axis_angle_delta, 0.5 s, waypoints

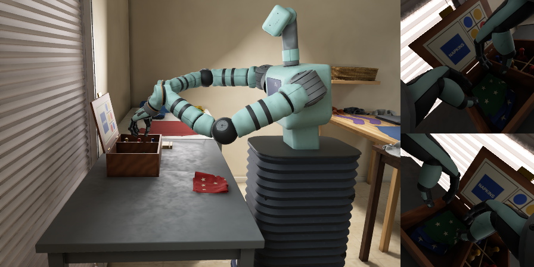R 650 -83 167, -2 23 -97, 98 18 2, 25, tips 13 21 105, 18 58 105, 3 58 105. L 649 -6 168, -2 -23 -97, -98 18 -2, 25, tips 13 -21 104, 18 -58 105, 3 -58 105. Base. Camera 516 1252 478, -8 -97 -24, -100 8 3

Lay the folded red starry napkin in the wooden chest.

right position: -1.2 0.2 -0.1; rotation: -0.13 0.99 0.01 1.6; gripper: 2.5; thumb: 0.0 0.0 0.0; index: 0.0 0.1 0.0; middle: 0.0 0.1 0.0
left position: -1.2 0.2 0.1; rotation: 0.01 1.00 -0.03 1.8; thumb: 0.0 0.0 0.0; middle: 0.0 0.0 0.0
base: 0.0 0.0 0.0
